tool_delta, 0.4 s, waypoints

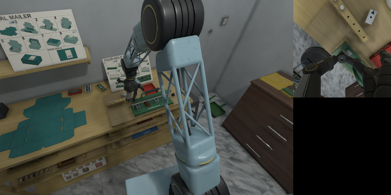R -99 679 661, 0 100 0, 38 0 93, 22, tips 0 -24 176, 30 113 166, 0 21 178, -30 113 166. Camera 1636, 0 71 70, 100 0 0

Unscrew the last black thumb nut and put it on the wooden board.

R500500499500500416485t500510497i500487508m500485495r500487508
